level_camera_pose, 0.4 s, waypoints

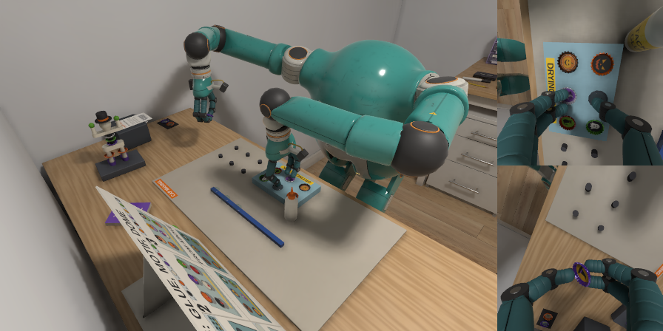R -157 439 875, 1 100 1, -29 1 -96, 12, tips 0 -16 129, 12 13 130, -12 14 130. L 72 510 637, 11 99 10, -74 15 -65, 34, tips 0 26 146, 12 -25 147, -12 -25 147. Base. Camera 557, -3 59 81, 100 5 0
R461610469501600501471501404012t500500500i500500500m500500500 L518627409511599510426515435034t500500500i500500500m500500500 B500500500

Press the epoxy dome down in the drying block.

Ri500499500m500499500 L518624409512599511426516435036t500501500m500501500
